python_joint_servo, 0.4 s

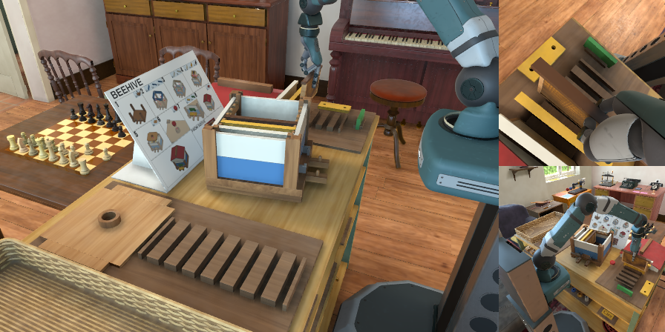R joints 29 38 82 60 153, 583 -293 183, 60 -3 -80, -80 4 -60, 0, tips 24 76 98, 22 120 118, 5 40 64. Torso joints 634. Base. Camera 192 964 611, 35 -77 -53, -91 -42 0
arm.servo_j([0.513, 0.657, 1.439, 1.044, 2.678])
arm.gripper.move(0.000)
arm.move_thumb(0.024, 0.076, 0.098)
arm.move_index(0.022, 0.120, 0.118)
arm.move_middle(0.005, 0.040, 0.064)
torso.move(0.634)
base.move(0.000, 0.000, 0.000)

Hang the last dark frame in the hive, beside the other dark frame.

arm.servo_j([0.509, 0.561, 1.379, 1.199, 2.573])
arm.move_thumb(0.025, 0.081, 0.091)
arm.move_index(0.022, 0.116, 0.120)
arm.move_middle(0.005, 0.040, 0.063)
